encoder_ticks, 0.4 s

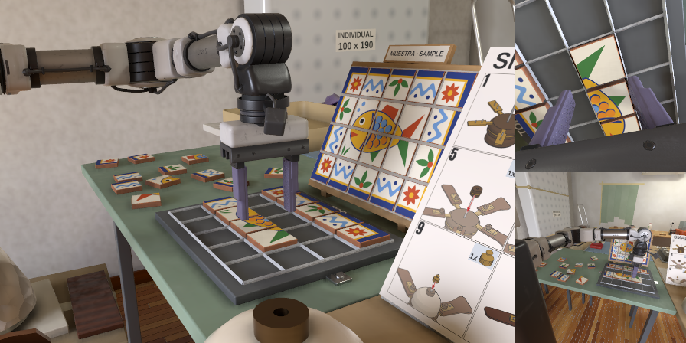R joints 5 88 85 93 -89 -96 8, 577 -428 60, 0 0 -100, -96 28 0, 60. Torso joints 617. Base. Camera 181 -928 285, 59 77 -26, 79 -62 -4
2110,3052,3010,3107,1038,960,2138,60,617,0,0,2048

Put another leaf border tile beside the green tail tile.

1967,3061,2998,3195,1020,949,2399,60,614,0,0,2048
